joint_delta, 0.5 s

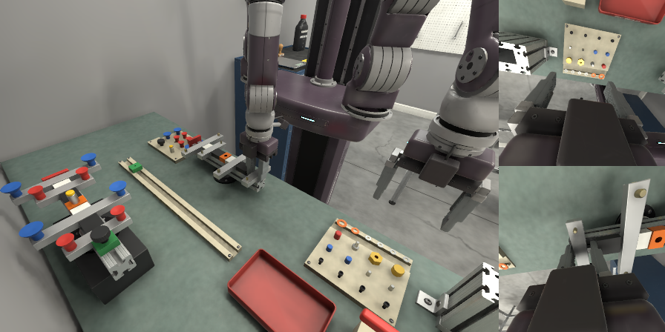R joints -40 24 35 107 0 14 39, 305 17 83, 0 0 -100, 2 -100 0, 32. L joints 35 6 25 113 0 36 -34, 320 371 219, 0 1 -100, 0 -100 -1, 94. Torso joints 740. Base. Camera 710 333 501, -60 -51 -61, -66 75 3

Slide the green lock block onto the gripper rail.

R620441480537500541380508 L500500500500500500501500
